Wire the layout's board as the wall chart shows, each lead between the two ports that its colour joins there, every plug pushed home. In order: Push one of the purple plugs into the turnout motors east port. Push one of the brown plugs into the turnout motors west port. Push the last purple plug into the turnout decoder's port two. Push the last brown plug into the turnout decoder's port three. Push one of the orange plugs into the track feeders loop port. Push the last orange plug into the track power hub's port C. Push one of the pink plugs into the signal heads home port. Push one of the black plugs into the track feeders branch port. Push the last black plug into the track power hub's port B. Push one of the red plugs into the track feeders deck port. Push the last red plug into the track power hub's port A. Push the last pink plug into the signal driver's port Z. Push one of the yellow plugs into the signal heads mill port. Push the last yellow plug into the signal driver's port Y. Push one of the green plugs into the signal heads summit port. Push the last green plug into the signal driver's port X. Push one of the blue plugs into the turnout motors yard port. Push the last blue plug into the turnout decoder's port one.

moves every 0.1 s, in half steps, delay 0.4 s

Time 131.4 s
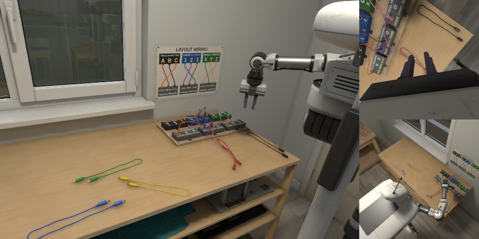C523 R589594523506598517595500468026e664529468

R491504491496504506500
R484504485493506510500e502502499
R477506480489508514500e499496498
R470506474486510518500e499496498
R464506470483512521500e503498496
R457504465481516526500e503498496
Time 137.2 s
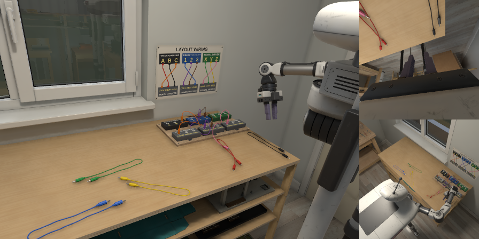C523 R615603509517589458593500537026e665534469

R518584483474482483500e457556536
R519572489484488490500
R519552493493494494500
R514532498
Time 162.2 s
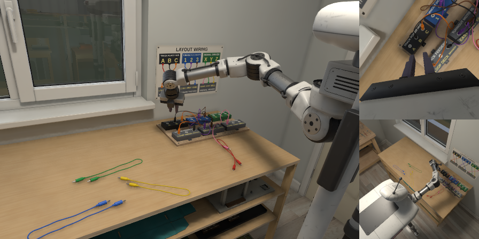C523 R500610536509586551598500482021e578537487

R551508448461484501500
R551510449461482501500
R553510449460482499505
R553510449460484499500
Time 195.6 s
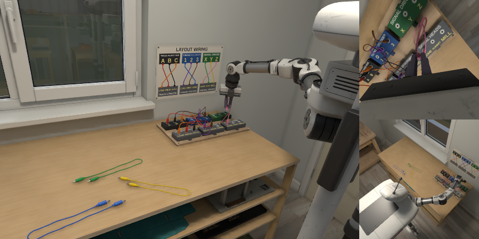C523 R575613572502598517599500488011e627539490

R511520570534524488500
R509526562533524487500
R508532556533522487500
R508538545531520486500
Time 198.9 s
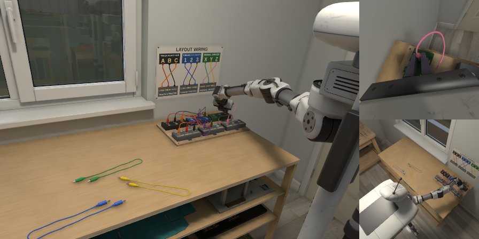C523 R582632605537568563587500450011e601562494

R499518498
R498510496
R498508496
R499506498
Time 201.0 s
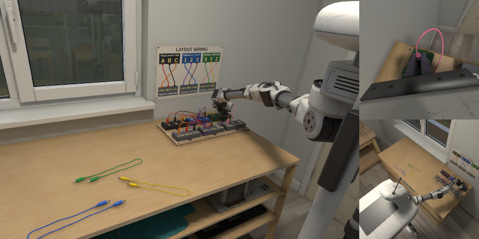C523 R582634606539564566586499450011e601566493

R499498498
hold
hold
R499498498500500500510
R499500498
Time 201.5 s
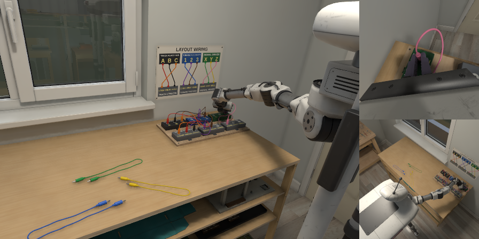C523 R582634606538565565587499450011e602565493

hold
R498498496
R492488488
R487474477
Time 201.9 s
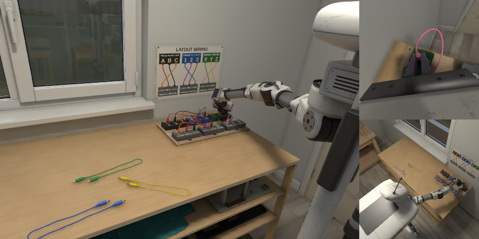C523 R582634606538565565587499450011e602565493

R475452456e533442504
R464436437498500501500e541422498
R458426425496498502500e542418496
R460430419493494503500e544420490
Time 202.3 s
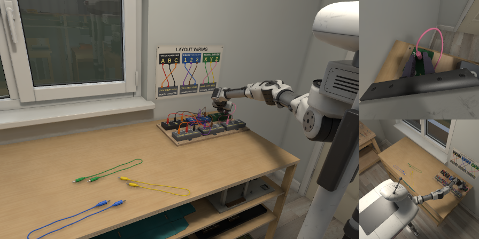C523 R581632604538565565587499450021e603564494

R463438420484484508500
R470450421476478511500
R474458422470474512500
R477466418468472513500
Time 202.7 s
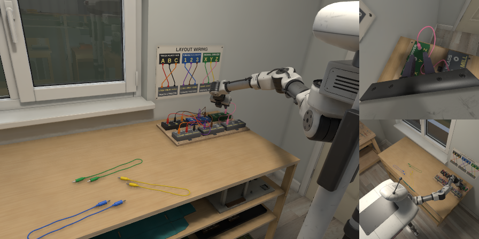C523 R573619591537566565587500451021e611550494

R480472414469472510500e556464478
R483478411468472508500e549466477
R484482410468472508500
R488484408468474506500
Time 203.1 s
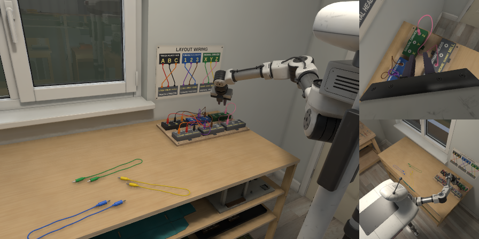C523 R568609575522579558594499465021e623537491

R488486408467474505500
R488486408466472503500e529492486
R489486410470474501500e523490487
R491486414473478499500e519492489
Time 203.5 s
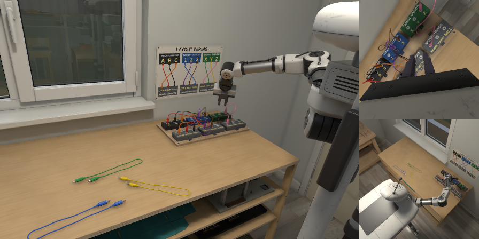C523 R564605557507590543599500484021e633531486

R490490432482484500500e514498493
R494494454489492501500e511498495
R496498478e505494496
Re501496497
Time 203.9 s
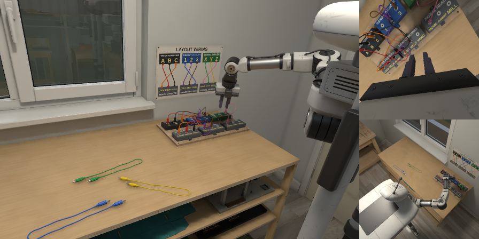C523 R562602538500597524600499502021e640529483

R500500500
hold
hold
B501503500
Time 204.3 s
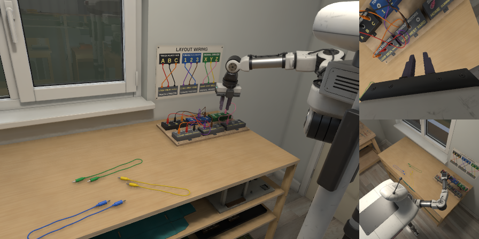C523 R561601530499599517600500508021e642528482

B502509500
B504516500
B506523500
B508529500
B510534500
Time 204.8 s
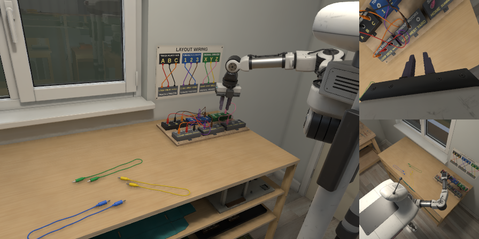C523 R561601530499599517600500508021e642528482

B511538501
B511540501
B511542500
B512543500
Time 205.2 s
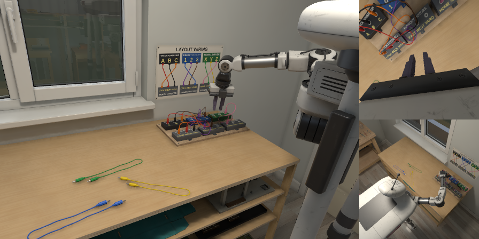C523 R551601527499599517600500508021e633528479

B512543500
B511542501
B511539500
B510535500
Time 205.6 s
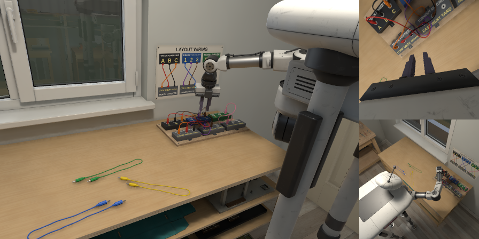C523 R534601523499599517600500508021e617528475

B509530500
B507525501
B505519500
B503512500
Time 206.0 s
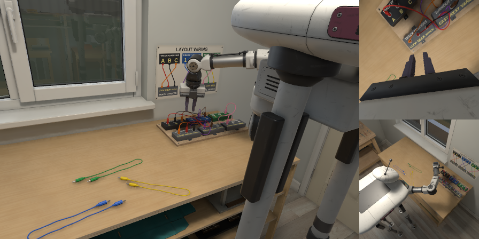C523 R517601519499599517600500508021e599528471

B501506500
hold
hold
hold
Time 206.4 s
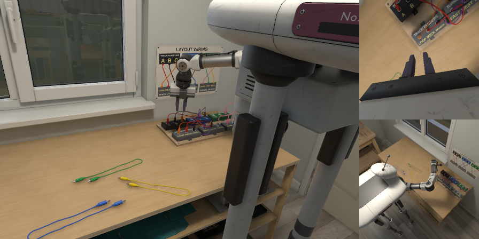C523 R507601516499599517600500508021e588528468

hold
R496500495496504500500
R490500489491512500500
R482502480485520501500
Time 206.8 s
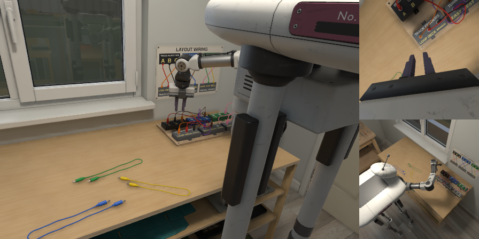C523 R506601516499599517600500508021e587528468

R476504472478526501509
R470508465474530501500
R467510462474532501500
R463514460475532503500e475516514
R462514456476534505500e481516511
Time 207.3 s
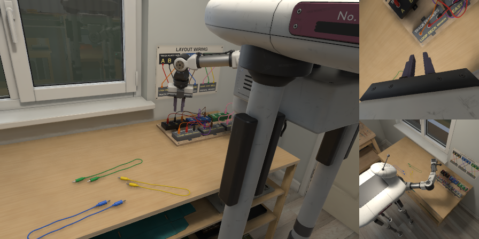C523 R504601514500599511600500500021e585529469

R458516453476532509500e487522510
R458518453476532509500e495528509
R457520452476532511500e497528508
R456522448476532511500e501530506
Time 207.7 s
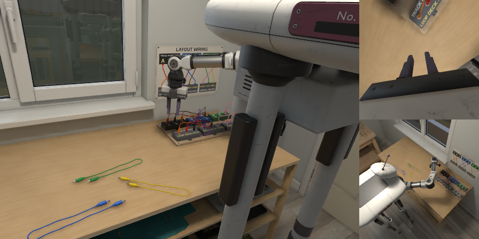C523 R498603506499600494598500478030e579532472

R456524448477532513500e509536505
R456526448478532515500e512538503
R456528448479532516500e516538501
R456530448480532518500e522542499
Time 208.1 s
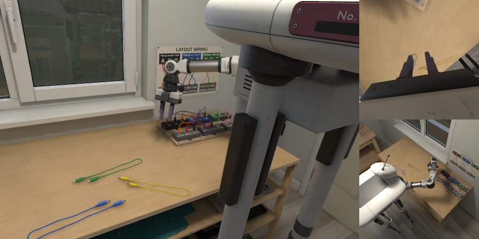C523 R489607497489597478590500456030e577537474

R457528450482532517500e521538497
R459530451483534519500
R460530452483534521500
R463530453485532520500
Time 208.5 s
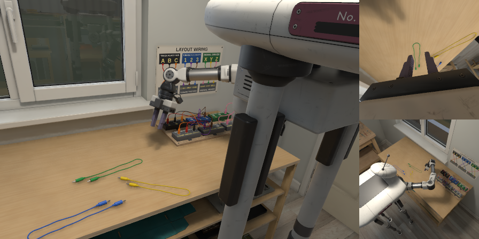C523 R480612486474591468578500437030e579544475

R465532454486532522500
R467534458486532522500
R471534461489532523500
R474536464490530522500
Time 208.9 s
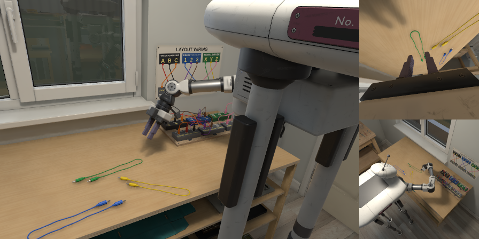C523 R471618476454582465561500420030e584552474

R479538464494522516500e505510497
R482538466497512508500e489502505
R486530475e484500508
R494522487e489502505
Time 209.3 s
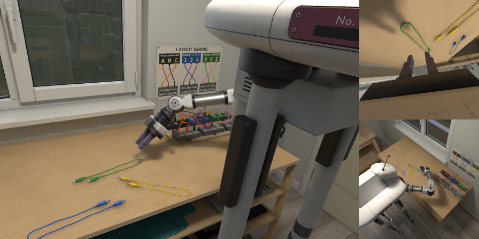C523 R464625467435570471541500409030e589561472

R498508496e495498503
Re498500501
hold
hold
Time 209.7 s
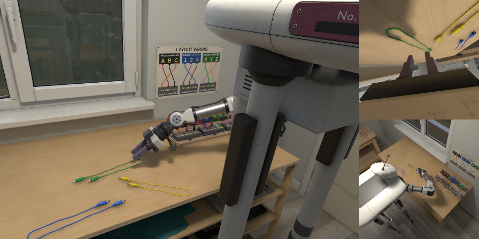C523 R460633460427564476531500405030e587563472

hold
hold
R496504482e489488505
R490508460e475472512
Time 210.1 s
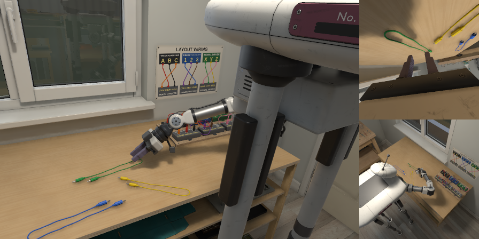C523 R460634459428565476532500405030e587563472

R485514439
R482522429
R483530431e508614485
R485538445e540684459
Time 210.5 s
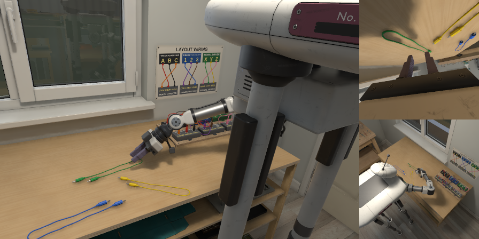C523 R460634457428565476532500405030e586562473

R490538469e535660453
R494532483501500502500e513590465
R497524495e509554476
R499516498e506534484
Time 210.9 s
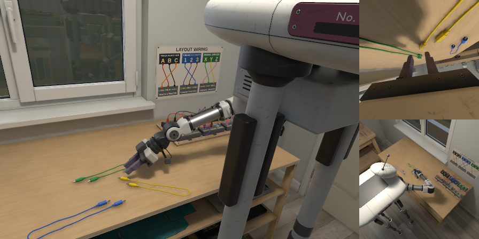C523 R456639444428565476532500405030e580564475

Re502518490
hold
hold
hold
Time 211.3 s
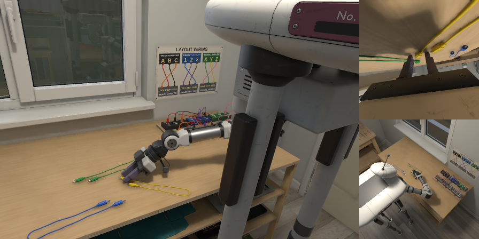C523 R455645440427564476532500405030e585589467

Re500510496
R500502500499500498470e503516492
Re502512495
hold
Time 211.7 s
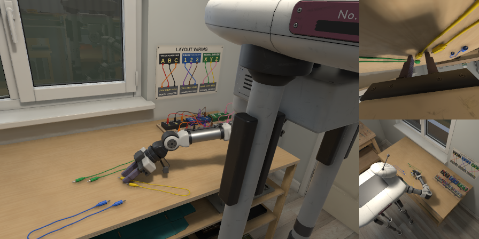C523 R455645440427564476532500405030e586591466

hold
hold
R501500497500500500500
hold
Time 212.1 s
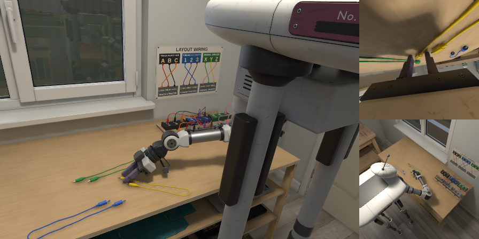C523 R455645440427564476532500405030e586593465

R502492499e502506495
R505480502e509508491
R523460511502496495500e522492494
R545444521503494488500
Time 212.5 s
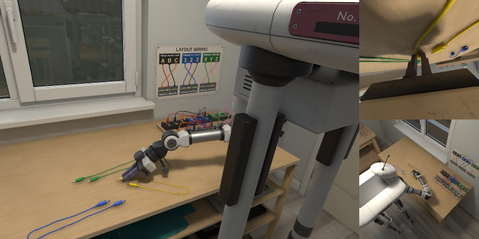C523 R455645440427564476531500405011e586593465

R569440534509490481500
R586444542510488475500
R596452550510486473500e549402501
R601458554510486475500e549408490
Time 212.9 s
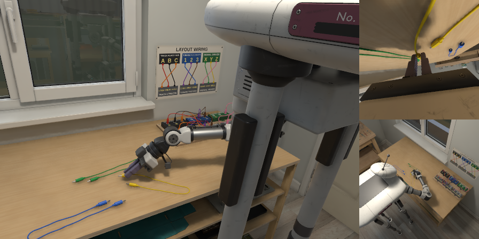C523 R458640442429566475533500406011e589594463

R601462559510488478500e552420480
R601466561510488478500
R602470563510490478500
R601472565510490480500
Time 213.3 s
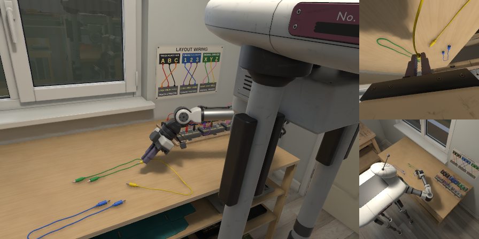C523 R476629451443578475540500408011e598576465

R602474567510490480500e540452468
R601476570511490481500
R600478572511490481500e528454471
R598480573509490482500e523458474
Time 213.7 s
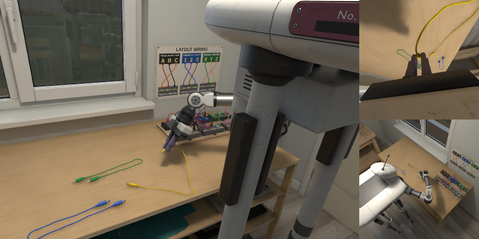C523 R496622463457587477547500412011e608562460

R599480575511492481500e518460476
R597482576511492481500e518466476
R596480578512490483500e513468481
R595484579512490483500e506476489
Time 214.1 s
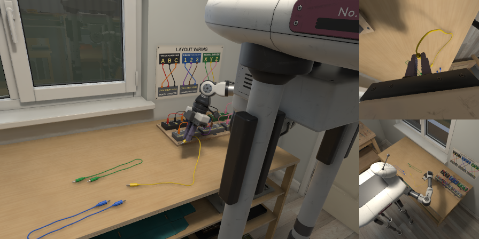C523 R517617477470594482553500415011e616554453

R593486580512490483500e503478492
R592486583514492482500e498476496
R591488585514492482500e496478500
R587488587516490482500e495484503
